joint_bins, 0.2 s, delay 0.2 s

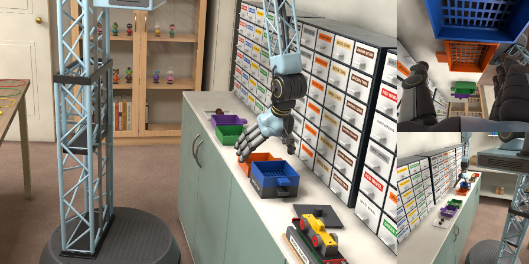R joints 28 77 -7 85 36 43 101, 598 -269 81, -11 39 -91, -96 -28 0, 152, tips 0 -93 176, 30 91 178, 0 91 178, -30 91 178. Torso joints 842. Camera 434 -1727 674, -4 94 -35, 100 7 6

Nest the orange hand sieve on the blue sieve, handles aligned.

128 132 128 125 129 127 128 255 128 128 128 128 128 128 128 128 128 128 128 128 128
